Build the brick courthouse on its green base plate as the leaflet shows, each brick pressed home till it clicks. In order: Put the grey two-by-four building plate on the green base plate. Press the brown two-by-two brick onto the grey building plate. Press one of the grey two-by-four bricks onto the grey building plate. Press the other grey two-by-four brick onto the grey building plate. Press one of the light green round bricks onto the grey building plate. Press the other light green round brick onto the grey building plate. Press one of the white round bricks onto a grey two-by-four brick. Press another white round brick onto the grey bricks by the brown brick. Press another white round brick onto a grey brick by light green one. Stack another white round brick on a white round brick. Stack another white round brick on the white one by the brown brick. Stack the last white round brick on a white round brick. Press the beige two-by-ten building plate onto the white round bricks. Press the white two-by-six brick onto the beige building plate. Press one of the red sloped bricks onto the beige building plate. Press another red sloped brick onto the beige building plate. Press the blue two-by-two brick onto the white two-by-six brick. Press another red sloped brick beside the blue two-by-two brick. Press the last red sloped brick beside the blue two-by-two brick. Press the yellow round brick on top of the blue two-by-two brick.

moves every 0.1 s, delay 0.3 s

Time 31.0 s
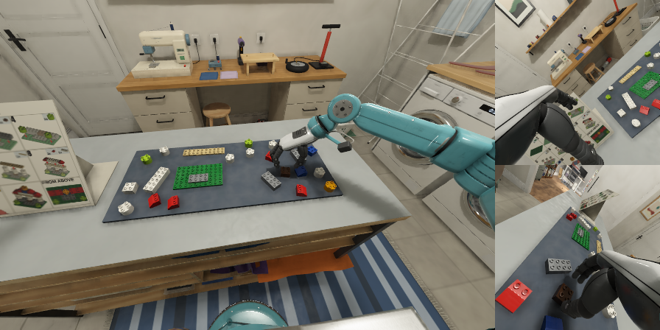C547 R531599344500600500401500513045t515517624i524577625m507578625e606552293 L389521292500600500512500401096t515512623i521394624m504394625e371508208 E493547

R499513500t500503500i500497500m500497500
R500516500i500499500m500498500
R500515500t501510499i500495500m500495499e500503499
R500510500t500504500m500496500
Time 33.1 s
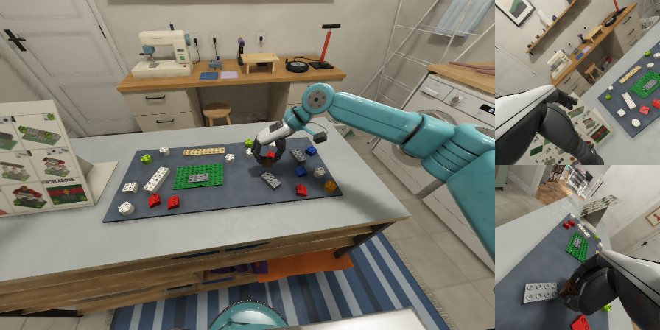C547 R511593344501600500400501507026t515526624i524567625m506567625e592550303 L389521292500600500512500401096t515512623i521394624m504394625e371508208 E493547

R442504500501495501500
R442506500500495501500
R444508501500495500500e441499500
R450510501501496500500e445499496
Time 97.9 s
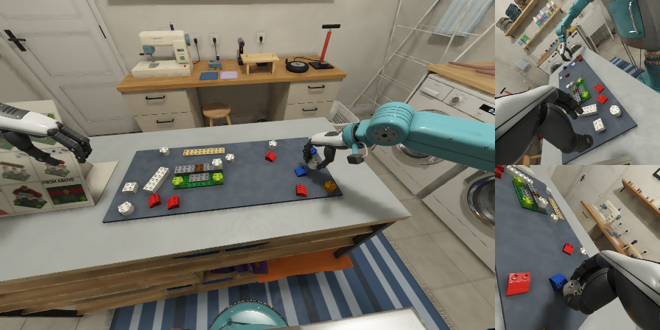C547 R553597343500600501441499581024t516529624i524567625m506567625e622543276 L392569320500600500404500472042t515482624i524425625m506425625e371550253 E493547

R445493501
R445495501 L500500500
R445496501
R445497501e455497527
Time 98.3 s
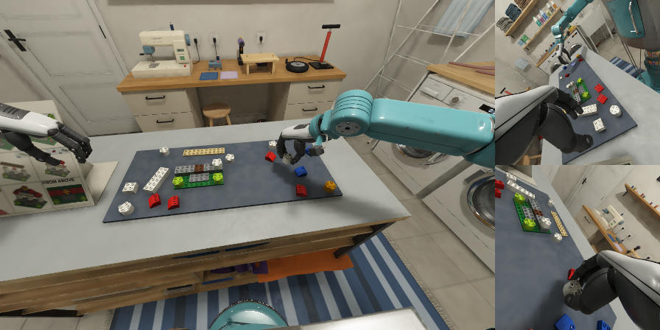C547 R528591343500600501440499580024t516528624i523567625m505567625e610542290 L392569320500600500404500472042t515482624i524425625m506425625e371550253 E493547

R445498501e452496524
R445498501500499500500e451498520
R445499501e450500516
R445500501e449501512
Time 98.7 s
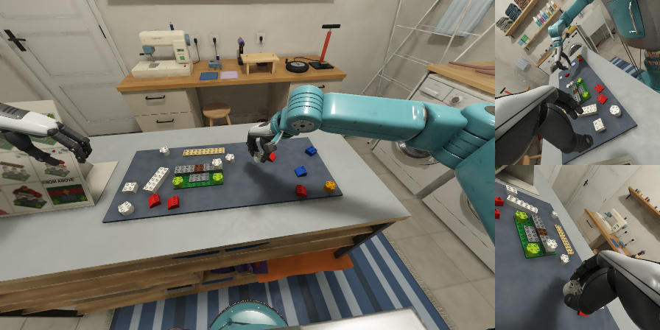C547 R505589344500600501440500580024t516528624i523567625m505567625e593542303 L392569320500600500404500472042t515482624i524425625m506425625e371550253 E493547

R446502501e448501508
R446504501e448502504
R447507501e448504501
R454511501e455506498
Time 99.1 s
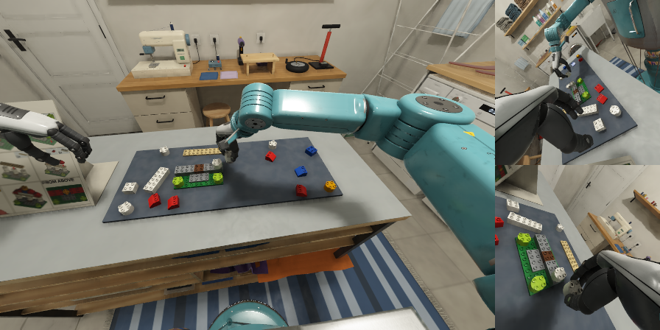C547 R484589344501600500440500580024t516528624i523567625m505567625e571541310 L392569320500600500404500472042t515482624i524425625m506425625e371550253 E493547

R465514501
R479515500
R490515500
R497512500500499501500
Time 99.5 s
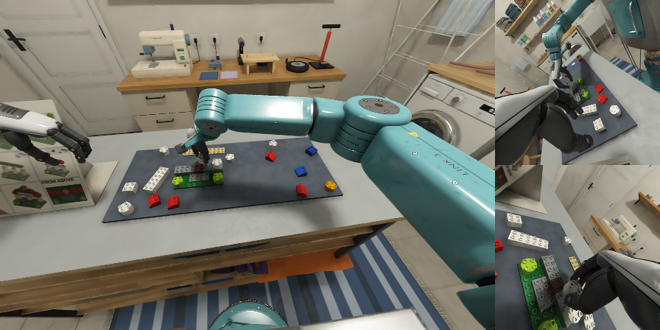C547 R463592345501600500440501580024t516528624i523567625m505567625e550542311 L392569320500600500404500471042t515482624i524425625m506425625e371550253 E493547

Rt501523492i499487496m500488495
R501501501
hold
hold
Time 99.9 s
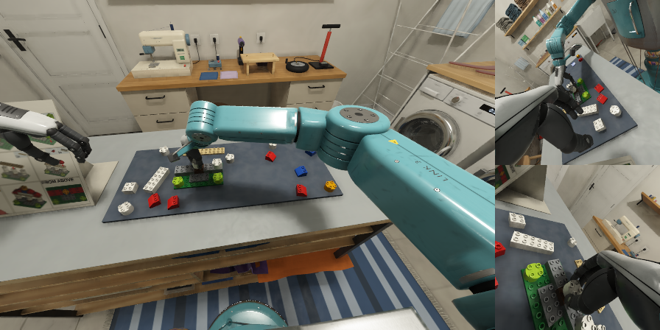C547 R457597344500600500439500579024t516528624i523567625m505567625e544546310 L392569320500600500404500472042t515482624i524425625m506425625e371550253 E493547

R500503501501502500500
R500506501501503500500
R499506500
R499503499
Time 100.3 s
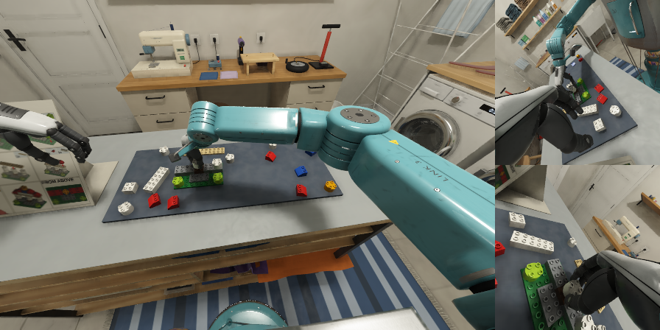C547 R457598345500600500439500579023t515528624i524566625m506567625e544546310 L392569320500600500404500472042t515482624i524425625m506425625e371550253 E493547

R500501499
R502501499
R501501501
hold
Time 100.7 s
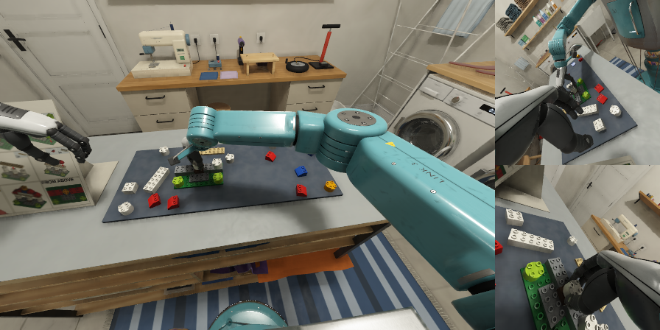C547 R457600345500600501441499581023t515528624i524566625m506567625e543547310 L392569320500600500404500472042t515482624i524425625m506425625e371550253 E493547

R499502501
R500504500
R500508500
R501513500
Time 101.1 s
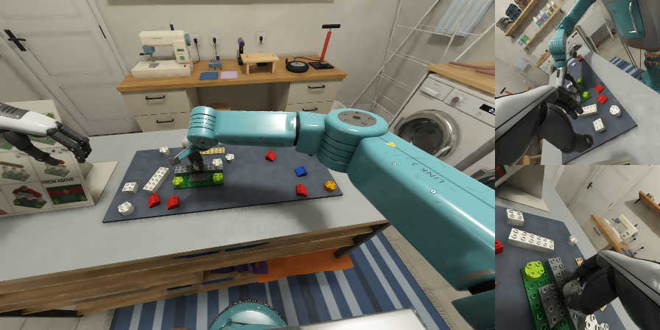C547 R457600345500600501441499581023t515528624i524566625m506567625e543547310 L392569320500600500404500472042t515482624i524425625m506425625e371550253 E493547

R501512500
R501510499
hold
hold
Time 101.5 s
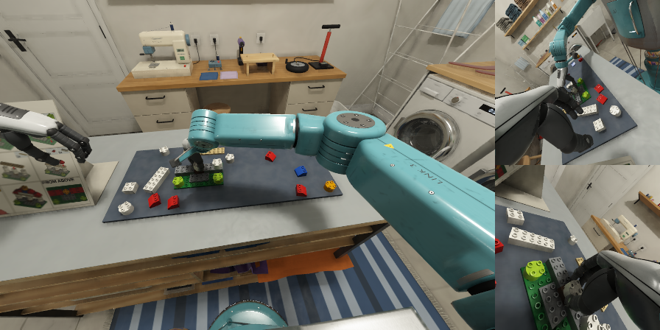C547 R457601345499600502441498581023t514527624i524566625m506566624e543548310 L392569320500600500404500472042t515482624i524425625m506425625e370550253 E493547

R502510500497500502500t503525491i498490497m500489496 L508512496t500502500i500498500m500498500
R502510501496500503500 L517524490
R500510500500500497500 L523534486
R499509498505500490500 L525539486
R499506499504501494500 L525542486
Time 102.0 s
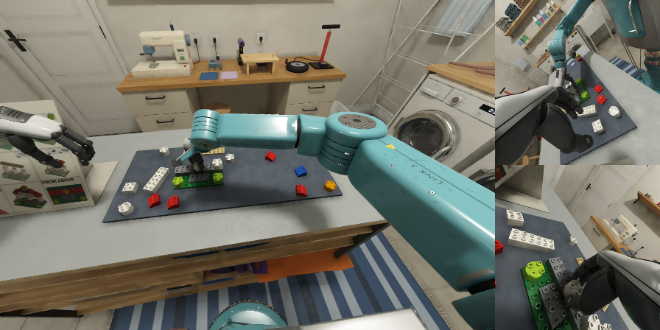C547 R457601345497600501441498581023t514528624i524566625m506566624e544549310 L393570319500600500404500471042t515482624i524425625m506424625e370551252 E493547

R501503501499501502500t502519494i499492498m500492497 L523540486
R501502501497500504500t501507499i500498500m500497499e506500501 L520532488e497502485
R500501501t500499500i500501500m500500499 L515525491500500500500
Rt500499500m500501500 L509519494
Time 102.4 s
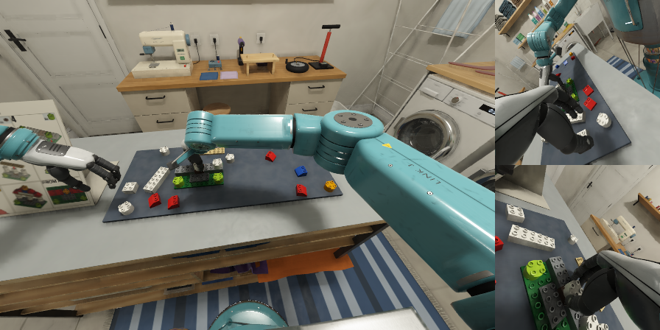C547 R457601345502600505441498581023t514527624i524565624m506566624e542548310 L403586313500600500404500471045t515483624i524423625m506423625e368555243 E493547

R500499500t500499500i500502500m500502500 L506515497
R501491500t500498500i500502500m500502500 L502508499
R502482499t500494500i500506500m500506500
R508475495500499500500t501493500i500507500m500506500
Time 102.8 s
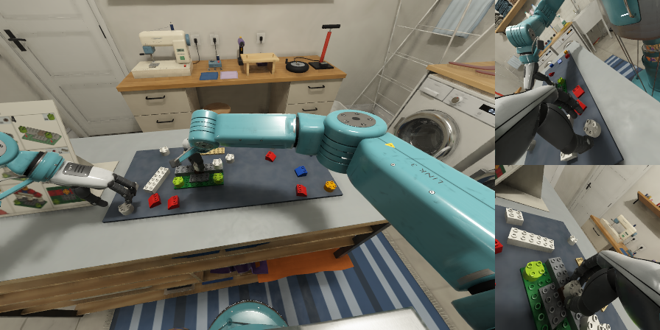C547 R457601345499600502441498581027t514525624i524567625m506568624e544548310 L410598309499600500404499471045t515483624i524423625m506423625e367557238 E493547

R516472491500498500500m500505501
R528475485500496500500
R538482479499494500500i499501501e544488503
R544489476499494499500
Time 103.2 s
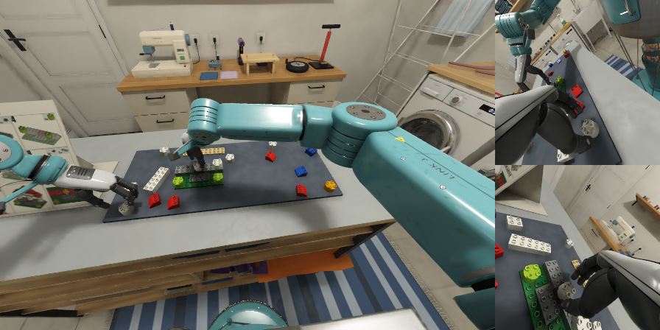C547 R458595344499600502441498581037t514521624i524573625m506573624e546545310 L410600308500600500404500471045t515483624i524423625m506423625e367557237 E493547

R546494475499494499500
R546497475499494499500
R547499475499493499500
R546500475499493499500
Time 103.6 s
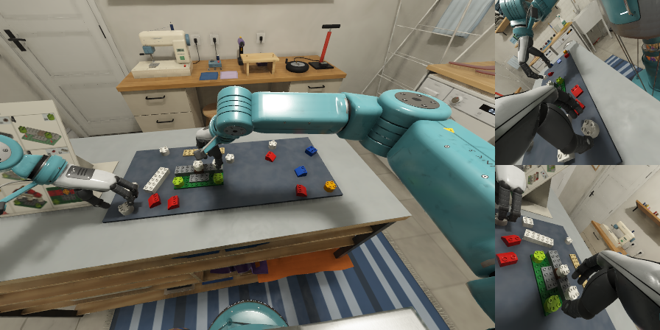C547 R475586335499600502435498576043t515518624i524576626m506575625e562540311 L410600308500600500404500471045t515483624i524423625m506423625e367557237 E493547

R546502474498493499500e549498482
R545504475498494499500
R544505476499494499500
R536508480499495499500 L501500500
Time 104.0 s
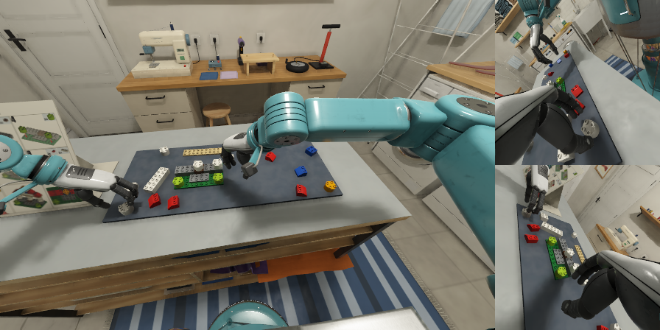C547 R494585325499600502428498569043t515518624i523576626m506575625e583540307 L410600308500600500404500471045t515483624i524423625m506423625e367557237 E493547

R527510485499496499500
R514507492 L500500500
R505503497
hold
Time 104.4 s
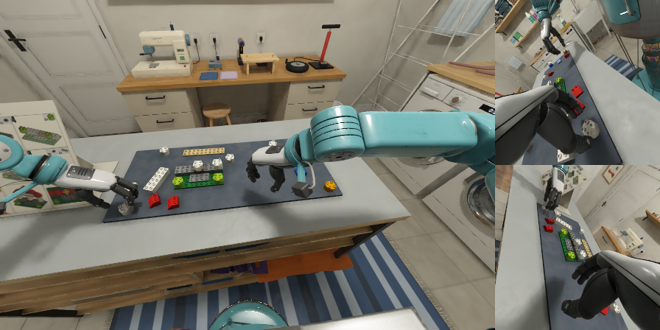C547 R511588315500600501423499563043t515518624i523576626m506575625e602541298 L410600308500600500404500471045t515483624i524423625m506423625e367557237 E493547

hold
hold
L501507501
L501513501t500497500i500503500m500502500
L501517501t500495500i500505500m500505500
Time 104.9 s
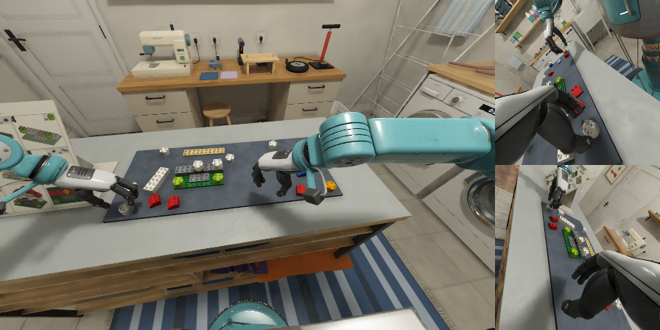C547 R513589314500600500422500562043t515518624i523576626m506575625e605542295 L410600308500600500404500471045t515483624i524423625m506423625e367557237 E493547

L500517500
L500512500t500496500i500505500m500505500
L500506500t500496500i500505500m500505500
L500502500i500505500m500505500
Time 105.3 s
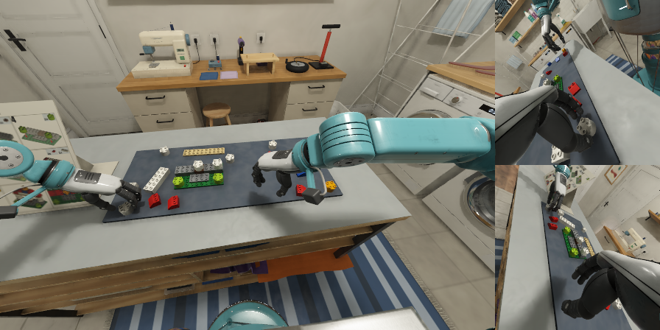C547 R513589314500600500422500562043t515518624i523576626m506575625e605542295 L411605309500600500404500471039t515480624i524426625m506426625e367559237 E493547

Lt500496500i500505500m500505500
Lt500496500i500505500m500505500
Lt500501500i499500500m500505500
Lt501495499i499502499m500502499
